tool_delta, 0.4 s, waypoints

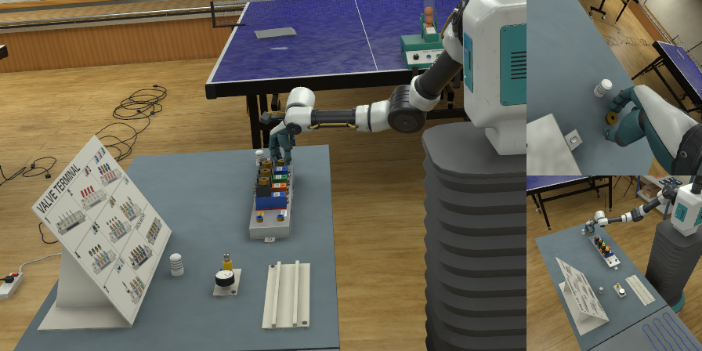R -11 780 2111, -1 100 0, -45 0 89, 39, tips 15 20 124, 23 74 125, 7 74 125, -10 40 66, -21 39 60. Base. Camera 795, -3 36 93, 100 9 0

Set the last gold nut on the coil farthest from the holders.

R500500500500499500473t500515500i500486500m500485500r500500500l500500500 B500500500
